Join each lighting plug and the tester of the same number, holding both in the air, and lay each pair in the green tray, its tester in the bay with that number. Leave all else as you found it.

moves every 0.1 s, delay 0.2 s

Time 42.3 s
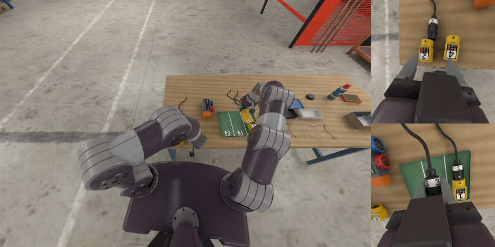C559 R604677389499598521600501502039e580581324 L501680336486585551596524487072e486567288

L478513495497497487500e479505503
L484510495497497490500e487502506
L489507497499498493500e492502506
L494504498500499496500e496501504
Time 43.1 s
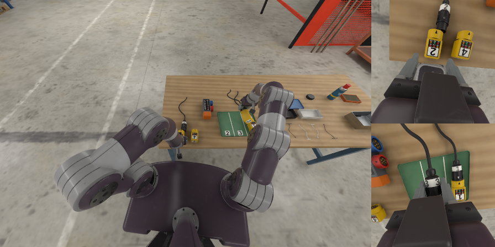C559 R604677389499598521600501502039e580581324 L491688334503589545600500493072e475570290

hold
hold
L499499500
hold
L499499500
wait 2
R499503499 L499504501
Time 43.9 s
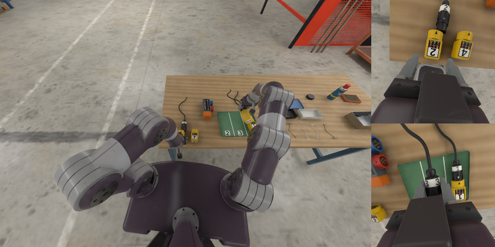C559 R604677389499598521600501502039e580581324 L491687334503589545600500492072e475570290

R499509499 L499510504e504509510
R499518500 L499518509
R499527500 L500524513
R500534500 L500525513e510522524
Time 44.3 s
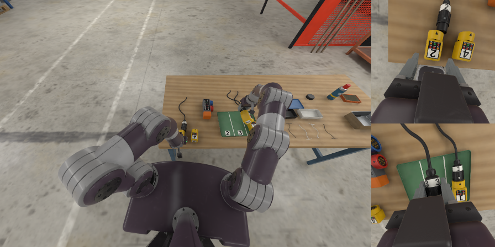C559 R604681390499598521600501502039e581585325 L491692337503589545600500493072e476574294

R500538499 L500522511500501500500
R499535499 L500516507
R499529498 L499508503500500499460e503508510
R499520498501500499500 L499502500500500499460e503503507
